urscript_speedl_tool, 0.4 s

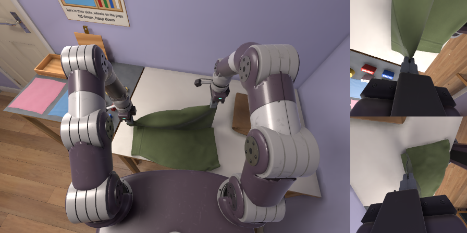R 180 639 463, 0 100 -1, 1 -1 -100, 3. L -234 754 441, 0 100 -1, 0 -1 -100, 4. Base. Head 0 58. Camera 1665, 0 85 53, 100 0 0

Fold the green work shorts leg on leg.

speedl(in_tool([0.001, -0.074, -0.001, 0.00, 0.00, 0.00]), a=5) # right
rq_move(248) # right
speedl(in_tool([0.000, -0.073, 0.001, 0.00, 0.00, 0.00]), a=5) # left
rq_move(250) # left
set_base([-0.070, 0.000, 0.000])
set_head([0.00, 0.00])
